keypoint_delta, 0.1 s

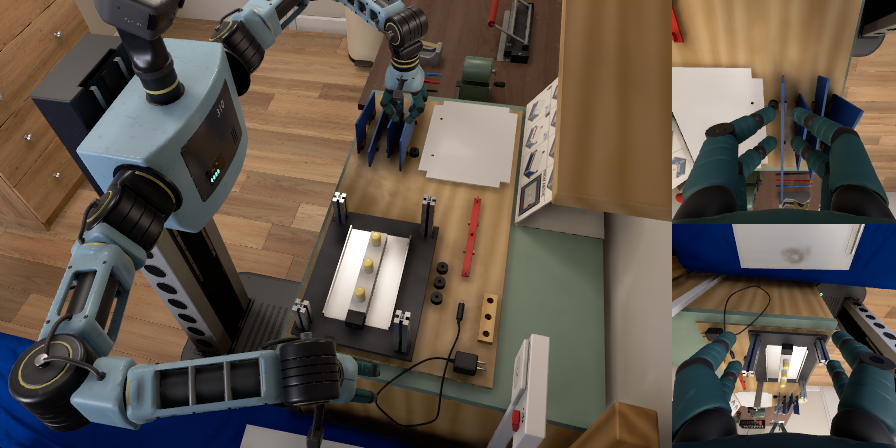R -69 786 298, 6 95 32, -98 0 18, 100, tips 18 -58 131, 19 58 131, -19 58 131, -19 -58 131. L 87 823 946, -1 100 0, -96 0 27, 15, tips 18 15 131, 19 -16 131, -19 -16 131, -19 15 131. Base. Camera 1793, -7 79 61, 100 9 0

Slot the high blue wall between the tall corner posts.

R500500500496500500504500498t500500500i500500500m500500500r500500500 L508508528t500500500i500500500m500500500r500500500 B500500500
